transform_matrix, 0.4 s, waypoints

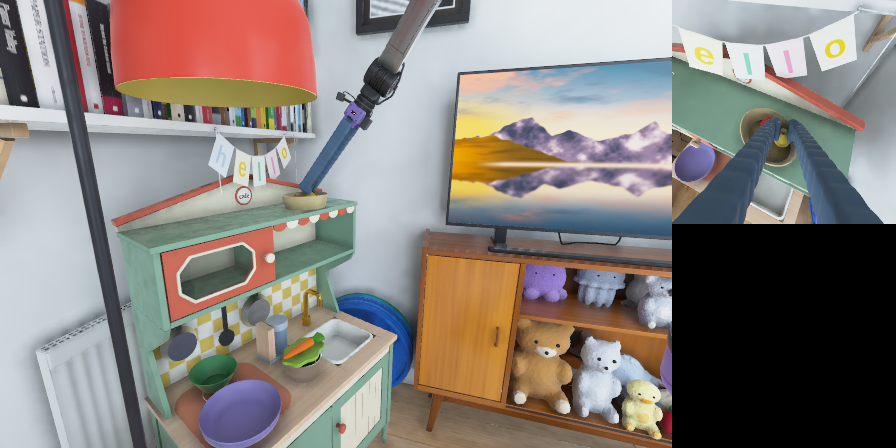R 286 -1006 1078, 40 -45 -80, -75 -66 -1, 13. Camera 698 12 1209, -44 -87 -24, -89 45 -1
matrix: 0.524 -0.750 0.405 0.286 -0.601 -0.662 -0.449 -1.006 0.604 -0.008 -0.797 1.078; gripper: 0.013

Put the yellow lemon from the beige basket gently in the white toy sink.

matrix: 0.523 -0.749 0.406 0.291 -0.602 -0.662 -0.446 -0.994 0.603 -0.011 -0.798 1.075; gripper: 0.012
